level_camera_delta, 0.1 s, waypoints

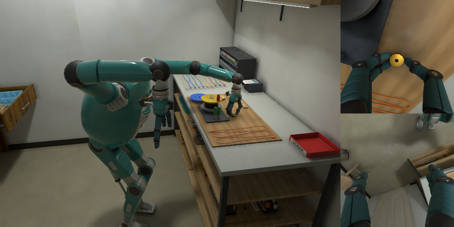R -42 489 819, 0 100 0, 22 0 97, 126, tips 0 -75 146, 12 74 147, -12 74 147. L 396 754 1486, 0 100 -1, 87 0 49, 30, tips 0 24 145, 12 -23 146, -12 -22 146. Base. Camera 785, -1 45 89, 100 2 0

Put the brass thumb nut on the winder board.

R500500500 L500461500500501500511t500505500i500495500m500494500 B500499500
